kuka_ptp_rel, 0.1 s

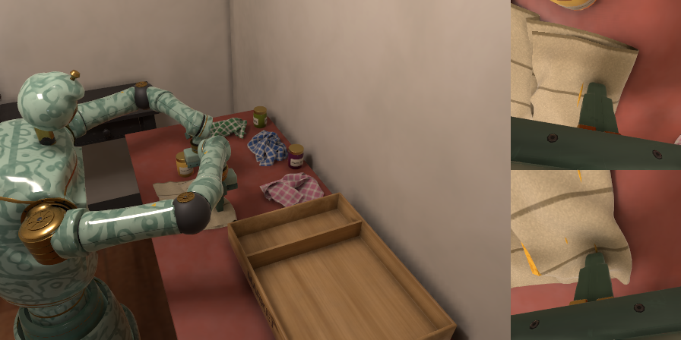R joints 114 21 -99 91 -114 102 -53, 543 -72 38, 0 -1 -100, 100 0 0, 0. L joints 108 24 -92 93 127 -108 14, 539 80 39, 0 -1 -100, 100 -1 0, 0. Torso joints 198. Base. Camera 308 -1020 906, 28 75 -60, 93 -35 -1

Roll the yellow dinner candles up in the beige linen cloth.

R: PTP_REL {A1 0.00, A2 -0.13, A3 -0.04, A4 -0.35, A5 0.04, A6 -0.01, A7 -0.23}
R: GRIP(3.1)
L: PTP_REL {A1 0.11, A2 -0.09, A3 0.02, A4 -0.14, A5 0.14, A6 -0.07, A7 -0.02}
L: GRIP(3.1)
